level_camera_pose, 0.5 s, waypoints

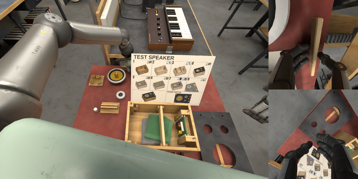R 464 427 170, -1 100 1, -69 0 -72, 11, tips 0 -11 145, 23 18 146, 0 18 147, -23 18 146. L -5 639 587, 17 95 25, 4 -26 97, 23, tips 0 21 144, 23 -20 146, 0 -19 146, -23 -19 147. Base. Camera 1471, 0 85 53, 100 0 0
R616607293499600501431500428011t500500500i500500500m500500500r500500500 L499660397517595525504474597023t500500500i500500500m500500500r500500500 B500500500

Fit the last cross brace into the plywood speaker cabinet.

R616607293500600501431500428011i500501500 L499660397517595525504474597009t500493500i500509500m500507500r500509499
